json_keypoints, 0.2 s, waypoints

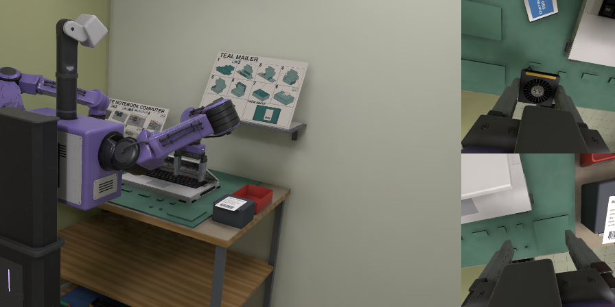R 411 -248 956, 0 0 -100, 0 -100 0, 94. L 403 192 958, 0 0 -100, -1 -100 0, 63. Base. Camera -1002 -1056 1486, 88 40 -26, 44 -89 10
{"right": {"points": [410.6, -248.1, 1076.4, 410.7, -191.1, 956.4, 410.7, -305.1, 956.4]}, "left": {"points": [403.6, 191.7, 1078.3, 403.2, 150.5, 958.2, 403.7, 233.3, 958.4]}, "base": [0.0, 0.0, 0.000]}

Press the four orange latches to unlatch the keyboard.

{"right": {"points": [410.8, -247.9, 1076.3, 410.9, -190.9, 956.3, 410.8, -304.9, 956.4]}, "left": {"points": [435.7, 221.8, 1027.2, 436.0, 185.8, 907.0, 435.9, 258.7, 907.3]}, "base": [0.0, 0.0, 0.001]}
